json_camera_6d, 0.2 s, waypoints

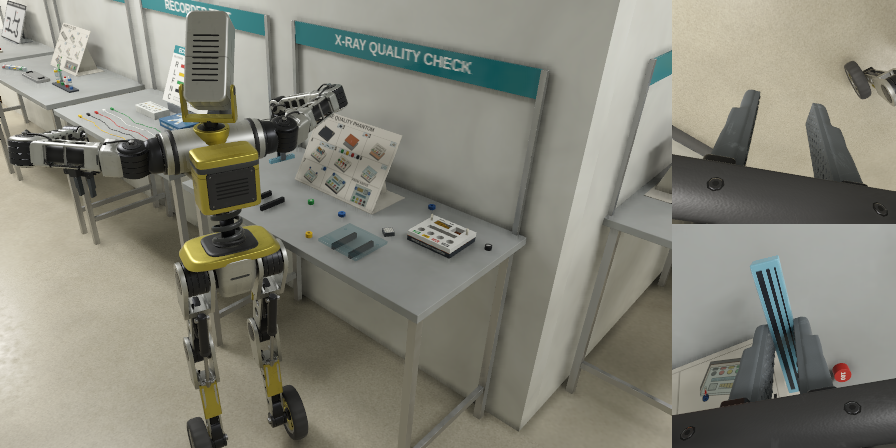R -217 -271 2259, -1 86 50, -57 -42 71, 17. L -855 -108 1951, 0 87 49, 95 15 -26, 38. Base. Camera 984, 0 -87 -49
{"right": {"position": [-0.217, -0.271, 2.259], "rotation": [-0.821, 0.280, -0.497, -0.571, -0.419, 0.706], "gripper": 0.017}, "left": {"position": [-0.855, -0.108, 1.951], "rotation": [0.297, -0.471, 0.831, 0.955, 0.147, -0.258], "gripper": 0.038}, "base": [0.000, 0.000, 0.000]}

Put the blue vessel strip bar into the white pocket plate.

{"right": {"position": [-0.208, -0.268, 2.241], "rotation": [-0.822, 0.277, -0.498, -0.570, -0.411, 0.712], "gripper": 0.000}, "left": {"position": [-0.855, -0.107, 1.951], "rotation": [0.297, -0.470, 0.831, 0.955, 0.147, -0.258], "gripper": 0.038}, "base": [0.000, 0.000, 0.000]}
